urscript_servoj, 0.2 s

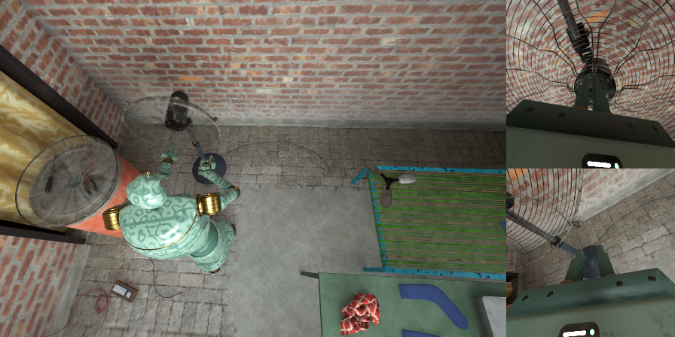R joints 28 23 -52 87 3 -72 -74, 551 -181 807, 76 -16 -63, -34 -92 -18, 24. L joints 35 16 -54 75 -58 -34 78, 639 72 941, 97 -25 -2, 22 81 54, 9. Torso joints 379. Base. Camera -274 -460 2359, 40 -2 -91, -14 -99 -4
servoj([0.4827, 0.3937, -0.9158, 1.5140, 0.0602, -1.2599, -1.2906]) # right
rq_move(200) # right
servoj([0.6135, 0.2848, -0.9453, 1.3165, -1.0094, -0.5955, 1.3629]) # left
rq_move(235) # left
set_torso([0.379])
set_base([0.000, 0.000, 0.0000])

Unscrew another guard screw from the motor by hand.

servoj([0.4949, 0.2180, -0.8395, 1.4861, 0.0357, -1.4446, -1.1782]) # right
servoj([0.6098, 0.3100, -1.0086, 1.3095, -1.0344, -0.6263, 1.2864]) # left
rq_move(255) # left
set_torso([0.378])
set_base([0.000, 0.000, 0.0001])
